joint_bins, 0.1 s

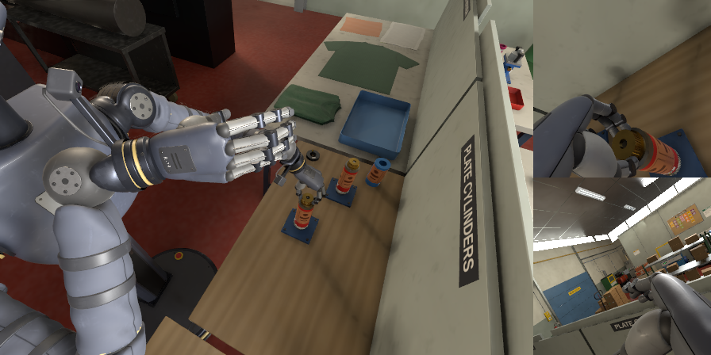R joints 74 6 -44 126 16 -81 111, 455 116 698, 32 93 -18, 89 -23 38, 96, tips 15 -12 123, 21 106 124, 4 106 125, -13 107 122, -28 104 102. L joints 18 44 -12 106 35 -76 23, 549 354 210, 0 0 -100, -100 -5 0, 31, tips 16 -25 124, 24 -71 125, 6 -71 125, -10 -40 63, -21 -39 57. Torso joints 834. Base. Camera 569 -141 918, -20 58 -79, 94 35 2

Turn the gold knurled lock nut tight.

128 128 128 128 128 128 128 255 128 128 128 128 128 128 128 128 128 128 128 128 128 128 128 134 135 124 115 164 134 79 43 127 128 128 128 128 128 128 128 128 128 128 128 128 128 128 128 128 128 128
